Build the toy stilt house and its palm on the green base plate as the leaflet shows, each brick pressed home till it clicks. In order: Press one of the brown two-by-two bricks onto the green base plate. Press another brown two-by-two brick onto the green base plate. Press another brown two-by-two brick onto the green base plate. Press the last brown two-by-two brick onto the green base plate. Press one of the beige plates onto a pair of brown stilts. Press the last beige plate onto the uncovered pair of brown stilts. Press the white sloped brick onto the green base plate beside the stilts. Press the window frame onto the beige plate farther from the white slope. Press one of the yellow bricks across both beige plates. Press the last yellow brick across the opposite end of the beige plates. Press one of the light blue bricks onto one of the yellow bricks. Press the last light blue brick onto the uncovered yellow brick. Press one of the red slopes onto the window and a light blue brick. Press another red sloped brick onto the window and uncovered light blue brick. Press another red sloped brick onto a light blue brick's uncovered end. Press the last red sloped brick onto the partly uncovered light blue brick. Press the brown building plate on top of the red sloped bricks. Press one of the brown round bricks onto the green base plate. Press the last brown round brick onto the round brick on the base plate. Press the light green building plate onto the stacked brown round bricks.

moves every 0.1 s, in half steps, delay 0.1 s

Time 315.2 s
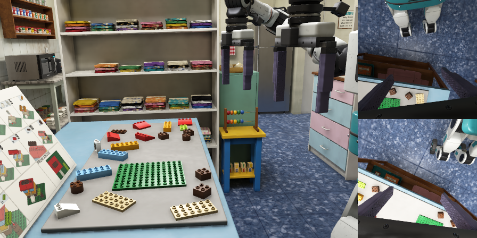C515 R546539496500600500535500406128e593487552 L569538415500600500536500407128e605484351

hold
B500500498
B500500492
B500500484
B500500475
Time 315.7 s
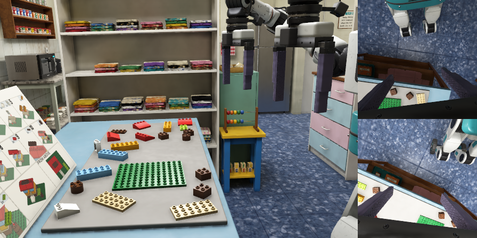C515 R547539498500600500534500406128e594487553 L568538417500600500534500406128e604484351

R501500501 B500500467
B500500460
L500500503 B500500454
B500500447
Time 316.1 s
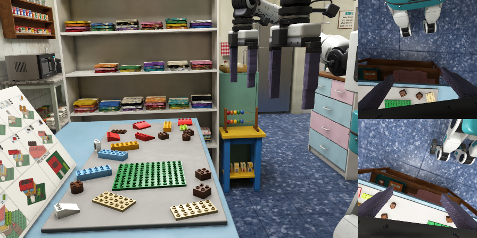C515 R554539509500600500524500403128e606487559 L567538427500600500524500403128e596484357

R500500503 B500500441
B500500435
B500500430
B500500426
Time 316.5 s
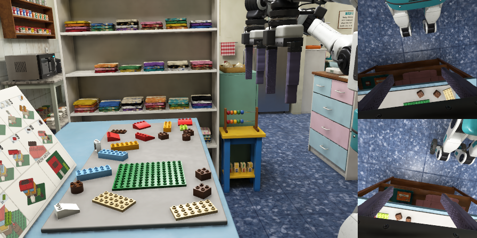C515 R569539528500600500505500400128e628487566 L566538444500600500506500400128e583484370

B500500423
B500500421
B500500419
B500500417
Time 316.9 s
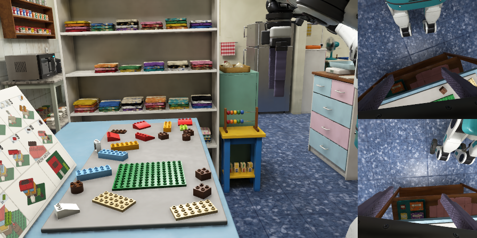C515 R593539547500600500482500402128e659487570 L570538466500600500482500402128e569484389

B500500417
B500500418
R501500499 B500500420
B500500422
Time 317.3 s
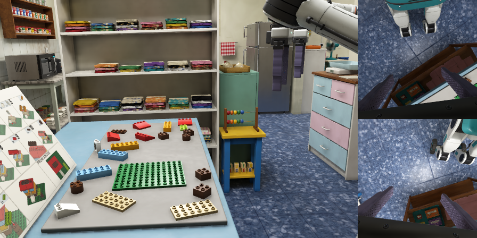C515 R622539560500600500458500409128e692487566 L580538487500600500458500409128e560484413

B500500425
B500500429
B500500433
B500500438
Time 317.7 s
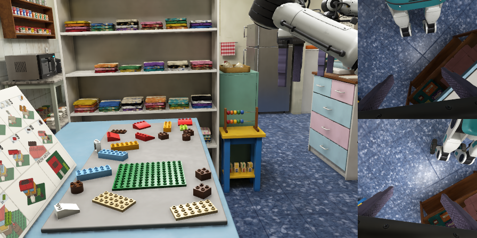C515 R650539565500600500438500421128e720487555 L593538504500600500439500421128e557484437

B500500444
B500500451
B500500458
R497500500 B500500465
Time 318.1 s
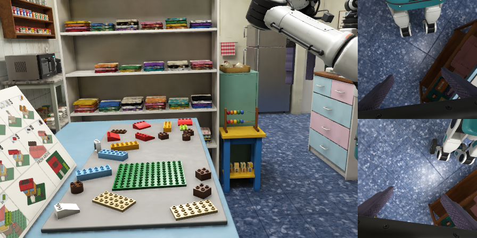C515 R671539565500600500426500432128e740487543 L605538514500600500427500432128e558483454

B500500472
B500500480
L499500499 B500500489
R499500501 B501500496
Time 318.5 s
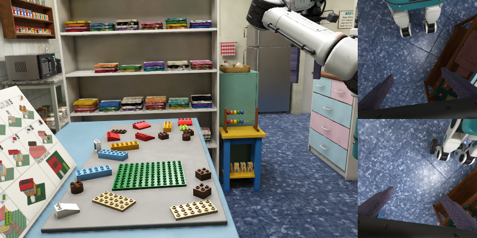C515 R681539563500600500421500438128e748487535 L611538518500600500422500438128e560483463

B507500500
B516500500
L497502503 B527500500
B536500500
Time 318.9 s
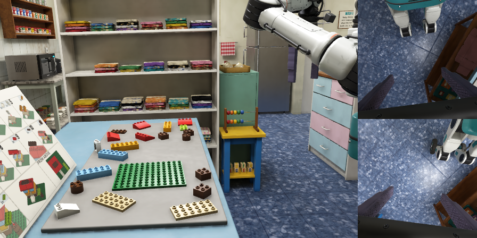C515 R679539566500600500421500438128e747487537 L609538520500600500421500438128e558483466

B545500500
B552500500
B558500500
B563500500
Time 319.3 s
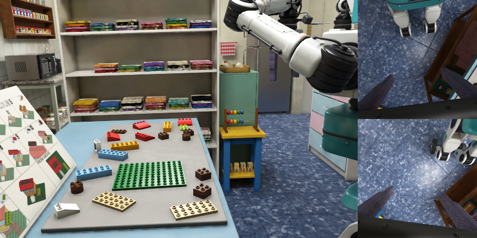C515 R665539583500600500421500438128e735487552 L595538537500600500422500438128e546484481

B566500500
B567500500
B567500500
B565500500
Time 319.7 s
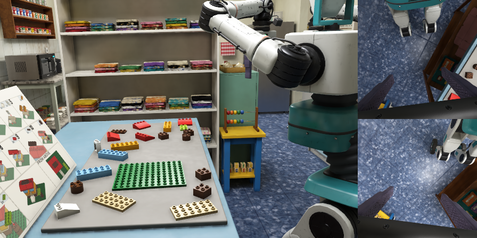C515 R647539606500600500421500438128e718487575 L577538560500600500422500438128e529484503

B562500500
B557500500
B551500500
B544500500
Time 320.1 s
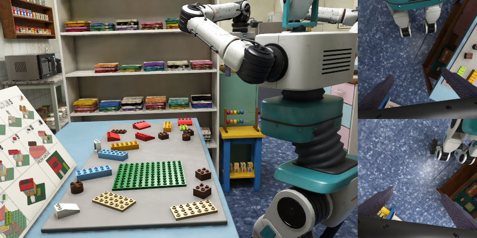C515 R631539627500600500421500438128e701487596 L561538581500600500422500438128e512484525

B536500500
B526500500
B516500500
hold
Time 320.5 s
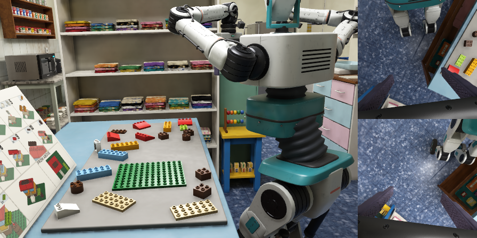C515 R622539638500600500421500438128e691487609 L552539593500600500422500438128e502484538

B501500505
B500500514
R499500499 B500500525
B500500536
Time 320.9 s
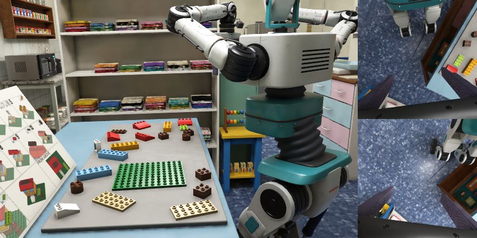C515 R620539639500600500422500437128e688487612 L550538592500600500423500437128e500484537

R497500500 L499500499 B501500545
B501500553
L497500500 B500500560
B500500567
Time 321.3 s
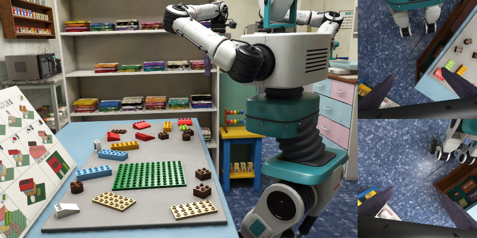C515 R603539641500600500431500427128e674486623 L540538585500600500432500427128e498484524

B500500572
R499500499 B500500576
B500500578
B500500579
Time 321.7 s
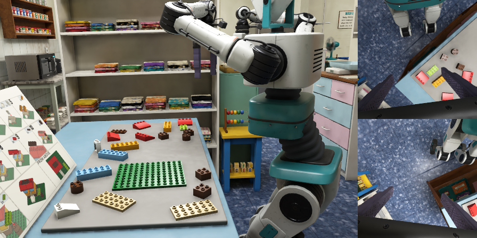C515 R575539638500600500448500414128e649486636 L526538570500600500449500414128e498484501

B500500579
B500500577
B500500574
B500500569
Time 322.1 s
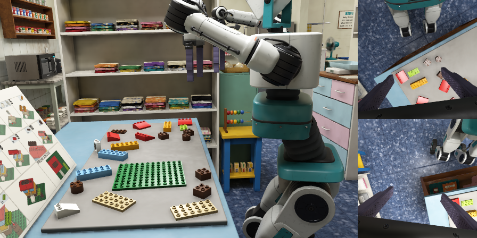C515 R546539628501600500470500404128e618486644 L515538551500600500471500404128e504484477

B500500563
B500500556
B500500549
B500500540
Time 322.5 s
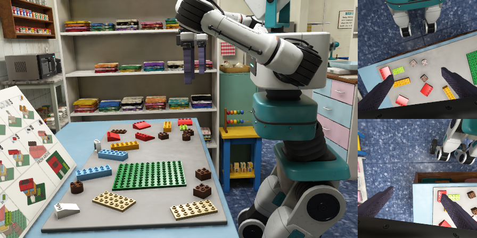C515 R523539614501600500491500400128e592486645 L509538532500600500492500400128e513484459

R501500501 B500500530
L501500501 B500500520
B500500510
R501500501 L500500503
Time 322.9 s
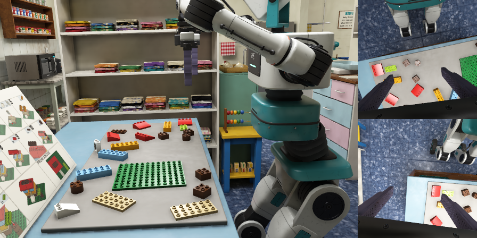C515 R515539608500600500500500400128e580486644 L507538524500600500500500400128e518484451

hold
hold
hold
L500522508500492500460
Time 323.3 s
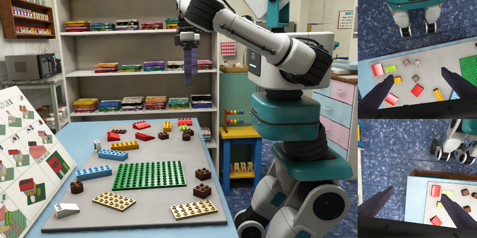C515 R515539608500600500500500400128e579487644 L507538524500600500500500400128e519484451

L500548517500484500460
L499574524500476500460
L497590531500472500500
L499598535500470500460
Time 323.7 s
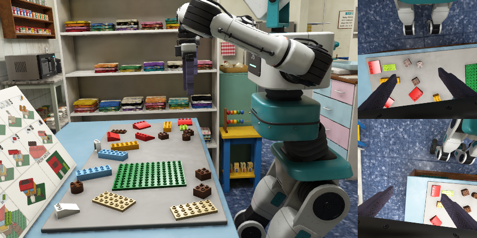C515 R515539608500600500500500400128e579487644 L507550528500600500514500401101e517487453

L499600535500468500460
L500598534501468501477
L499594533501468501500e493534533
L499578527501474501500
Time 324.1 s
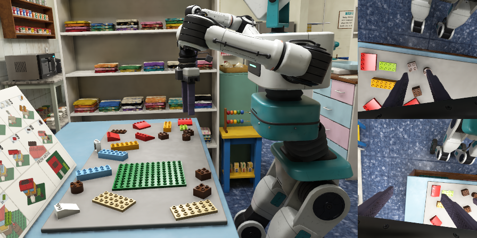C515 R515539608500600500500500400128e579487644 L507572536500600499537499407048e514496461

L499558521501482501500
L500530511501490501500
hold
hold
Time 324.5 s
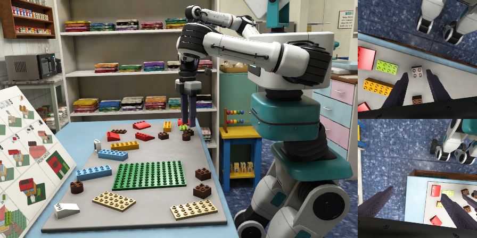C515 R515539608500600500500500400128e579487644 L507583540500600500548500412048e513501466

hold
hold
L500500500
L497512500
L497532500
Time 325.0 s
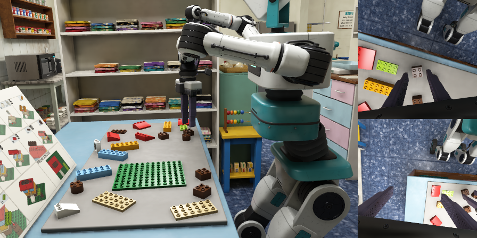C515 R515539608500600500500500400128e579487644 L507583540499600500548500412048e513501466

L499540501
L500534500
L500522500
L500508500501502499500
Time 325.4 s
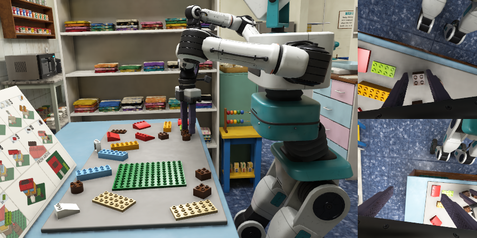C515 R515539608500600500500500400128e579487644 L506590540500600500548500412048e512505467

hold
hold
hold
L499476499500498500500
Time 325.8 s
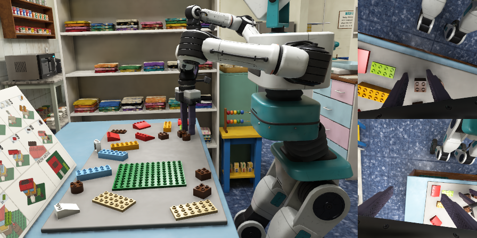C515 R515539608500600500500500400128e579487644 L506591540500600501547500412048e512506467

L499454499500494500500
L497458500500472500500
L494476497499448499500
L493486496499438499500
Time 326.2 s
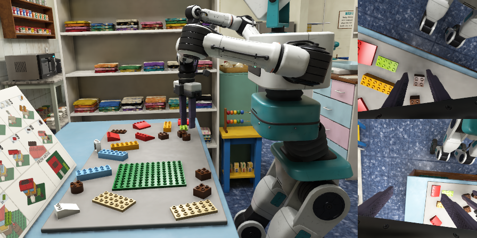C515 R515539608500600500500500400128e579487644 L506583540500600501560500420048e513502466

L492488494499436501500
L490490493500436500500
L487494490500436500500e504482496
L486500491500436500500
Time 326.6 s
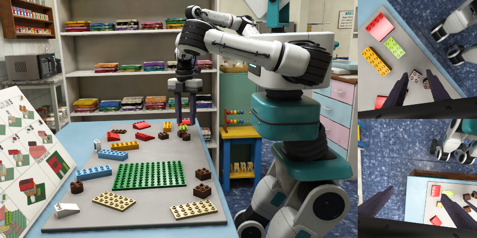C515 R515539608500600500500500400128e579487644 L504581538500600500590500457048e514499465

L487502493500436500500
L489506491500436500500
L489510491500436500500
L492516494500442500500
